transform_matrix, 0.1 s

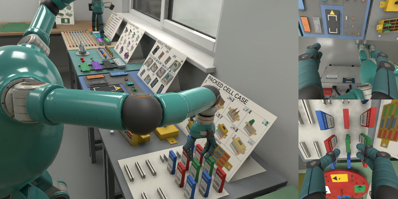R 561 -344 119, 0 -1 -100, 100 0 0, 39, tips 0 -29 145, 12 28 147, -12 28 146. L 370 356 405, 0 -1 -100, 0 -100 1, 126, tips 0 75 145, 12 -74 147, -12 -74 147. Base. Camera 114 -907 696, 35 81 -46, 92 -38 5
right matrix: 0.001 1.000 0.003 0.561 1.000 -0.001 -0.005 -0.344 -0.005 0.003 -1.000 0.119; gripper: 0.039; thumb: 0.000 -0.029 0.145; index: 0.012 0.028 0.147; middle: -0.012 0.028 0.146
left matrix: 1.000 0.003 0.002 0.370 0.003 -1.000 -0.006 0.356 0.002 0.006 -1.000 0.405; gripper: 0.126; thumb: 0.000 0.075 0.145; index: 0.012 -0.074 0.147; middle: -0.012 -0.074 0.147
base: 0.000 0.000 0.000

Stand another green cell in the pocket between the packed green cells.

right matrix: 0.001 1.000 0.004 0.561 1.000 -0.001 -0.007 -0.343 -0.007 0.004 -1.000 0.112; gripper: 0.033; thumb: 0.000 -0.024 0.145; index: 0.012 0.023 0.147; middle: -0.012 0.023 0.146
